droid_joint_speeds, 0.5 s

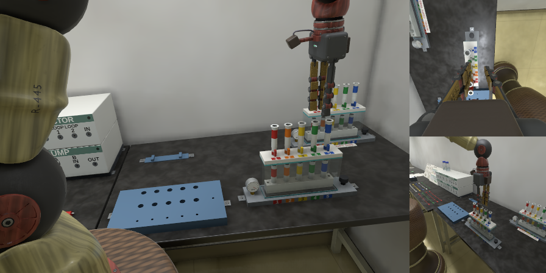R joints 71 23 21 72 0 62 36, 257 -637 1097, 1 -2 -100, -96 29 -1, 35. Torso joints 257. Base. Camera -278 -142 1352, 86 -28 -43, -35 -93 -9

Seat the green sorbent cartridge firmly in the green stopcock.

[0.08, -0.11, 0.01, 0.09, -0.01, 0.01, -0.08, 0.34, 0.000, 0.000, 0.000, 0.000]
